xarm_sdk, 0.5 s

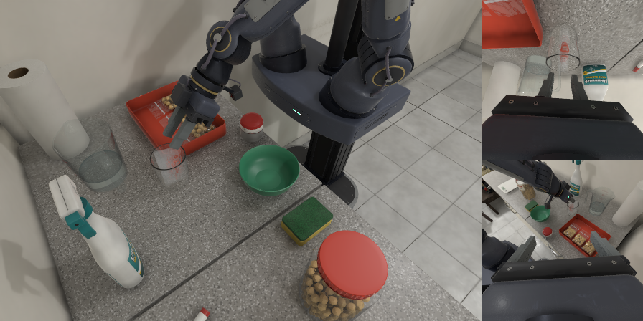R 293 -157 334, 55 60 -58, 74 -67 2, 110. L 578 72 139, 67 -6 -74, 13 99 4, 33. Camera 711 517 579, -37 -53 -77, -80 59 -2
right.set_servo_cartesian([293.2, -156.7, 334.1, 178.4, -54.5, 49.0])
right.set_gripper_position(850)
left.set_servo_cartesian([577.6, 71.7, 139.0, 176.9, 42.2, 170.3])
left.set_gripper_position(257)

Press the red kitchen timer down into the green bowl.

right.set_servo_cartesian([293.1, -156.8, 334.1, 178.3, -54.5, 49.1])
left.set_servo_cartesian([548.9, 70.1, 143.0, 149.7, 33.3, 131.4])
left.set_gripper_position(591)
